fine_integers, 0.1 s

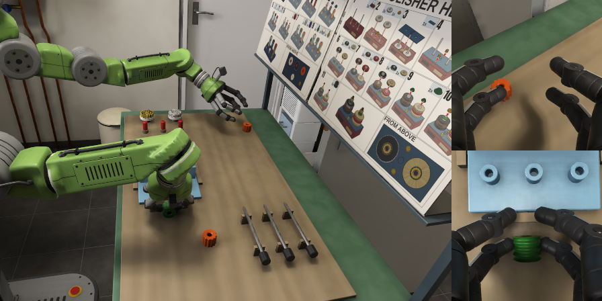R 481 -118 41, 0 49 -87, 100 0 0, 17, tips 18 -17 145, 18 16 145, -18 21 146, -18 -22 146. L 753 233 99, 70 -52 -49, -61 -79 -4, 44, tips 18 30 146, 18 -30 146, -18 -30 146, -18 30 147. Base. Camera 424 -713 582, 25 80 -54, 97 -24 9
48080,-11810,4067,-19384,-19336,-5099,1670,1842,-1703,14475,1842,1567,14458,-1842,2111,14645,-1842,-2166,14612,75345,23289,9892,23416,-8264,13913,4442,1842,3012,14643,1842,-3029,14628,-1842,-2984,14650,-1842,2975,14684,0,0,0

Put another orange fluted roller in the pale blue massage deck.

48078,-11833,5193,-19384,-19331,-5082,1622,1842,-1682,14468,1842,1534,14446,-1842,1347,14444,-1842,-1511,14453,78709,25257,9244,23395,-6675,14975,4445,1842,3016,14641,1842,-3035,14623,-1842,-2944,14644,-1842,3035,14678,13,1,2
